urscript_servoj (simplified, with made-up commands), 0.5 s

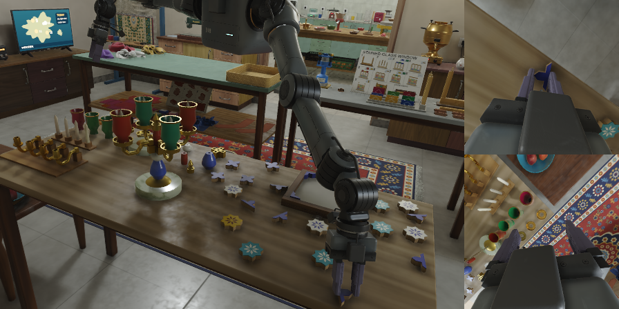R joints 112 92 -104 121 -82 -7 130, 405 -473 296, 31 -3 -95, -19 -98 -3, 94. L joints 33 42 58 23 7 -57 -26, 366 851 26, 20 24 -95, 75 -66 0, 30. Torso joints 454. Base. Camera 953 1133 605, -59 -69 -42, -78 63 6
right: servoj([1.9463, 1.5982, -1.8215, 2.1165, -1.4261, -0.1274, 2.2737])
right: rq_move(0)
left: servoj([0.5753, 0.7407, 1.0165, 0.4077, 0.1212, -0.9961, -0.4503])
left: rq_move(175)
set_torso([0.454])
set_base([0.000, 0.000, 0.0000])

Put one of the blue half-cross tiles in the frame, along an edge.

right: servoj([1.9476, 1.5997, -1.8201, 2.1152, -1.4290, -0.1266, 2.2708])
left: servoj([0.4498, 0.5461, 1.0644, 0.9028, 0.2912, -1.2578, -0.5132])
left: rq_move(185)
set_base([0.000, 0.000, -0.0002])
